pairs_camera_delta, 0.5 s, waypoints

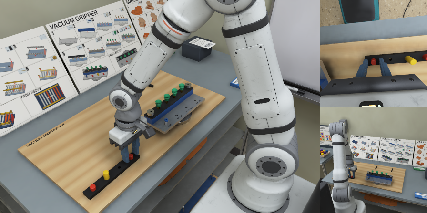R -90 147 870, 0 80 60, -63 46 -62, 32. Base. Camera 680, 1 -80 -60

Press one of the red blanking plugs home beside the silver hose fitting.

position x=+0 y=+0 z=+0 rotation rx=+0.5 ry=+0.0 rz=+0.0 grip=-32 | base forward=+0 left=+0 turn_left=+0.0
